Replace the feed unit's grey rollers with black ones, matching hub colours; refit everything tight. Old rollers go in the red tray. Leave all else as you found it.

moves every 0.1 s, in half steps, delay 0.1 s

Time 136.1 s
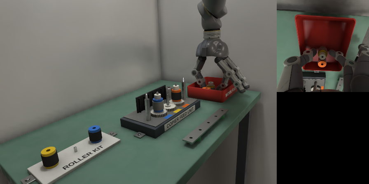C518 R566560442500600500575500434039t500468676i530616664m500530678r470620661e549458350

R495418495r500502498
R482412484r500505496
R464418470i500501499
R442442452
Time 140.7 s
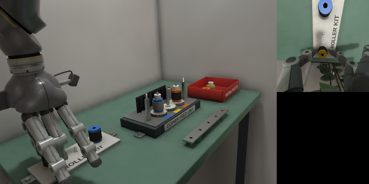C518 R449561344500600500575500434046t500465676i530624657m500533678r470625657e505446277

Rt500504500m500496500
Rt500505500m500495500
Rt500505500m500495500
Rt500505500m500495500
Rt500505500m500495500
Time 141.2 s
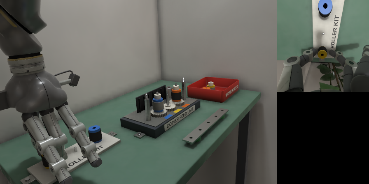C518 R449561344500600500575500434038t500468676i530624657m500529678r470625657e505446277

Rt500505500m500495500
Rt500505500m500495500
Rt500501500m500499500
Rt500507497i500497502m500489496r500497502
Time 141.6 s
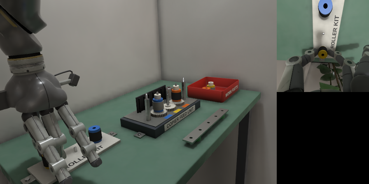C518 R449561344500600500575500434029t500473676i530624657m500525678r470625657e505446277

Rt500514495i500493506m500478492r500494505
Rt500519493i500492506m500471488r500493506
Ri500492506r500492506
R500498500t500519493i500492506m500472488r500492506
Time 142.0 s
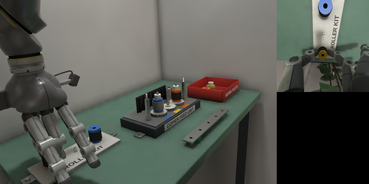C518 R449561344500600500575500434026t500474675i530617663m500523678r470619662e505446277

R500490500i500492505r500492506
R500478500i500492505r500492505
R502460500i500492505r500492505
R502444502i500492505r500492505
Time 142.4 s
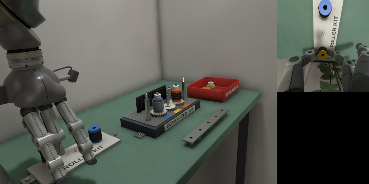C518 R449557344500600500575500434026t500474675i530608669m500523678r470608669e506445277

R507424505i500492505r500492505
R518412512i500491504r500492504
R533416524
R551430536
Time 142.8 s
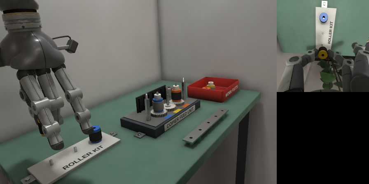C518 R451540346500600500575500434026t500474675i530597675m500523678r470599675e512438276

R566454551i500498501r500497501
R575478558
R580492561
R580498561
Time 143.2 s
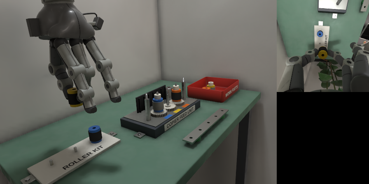C518 R467531358500600500575500434026t500474675i530595676m500523678r470595676e519431280

R580500561
R579500559
R580498561
R582498561
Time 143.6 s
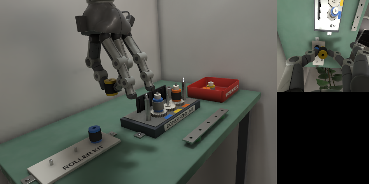C518 R484531371500600500575500434025t500474675i530594676m500523677r470595676e524428287

R582498561
R580498561
R582500561
R579500559
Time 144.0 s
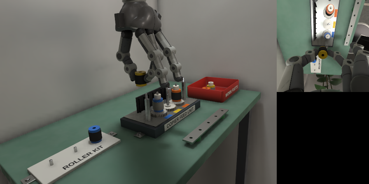C518 R503531385500600500575500434025t500474675i530594676m500523678r470595676e529427296

R573504554
R562510547
R538518530
R518524514
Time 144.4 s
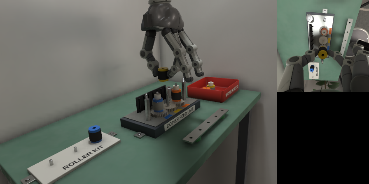C518 R518533397500600500575500434025t500474675i530594676m500523678r470595676e532428305

R504518504
hold
hold
hold
R500506498
